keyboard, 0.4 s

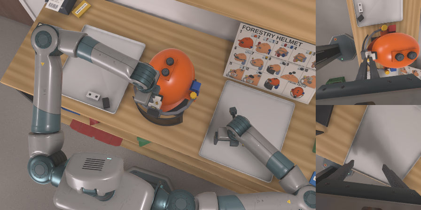R 225 1559 343, 0 100 0, 100 0 -7, 111. L -102 1330 475, 2 100 6, 37 -6 93, 9. Base. Camera 1657, -5 95 32, 100 6 0

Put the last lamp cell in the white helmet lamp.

L> d1 f9 w2 x3
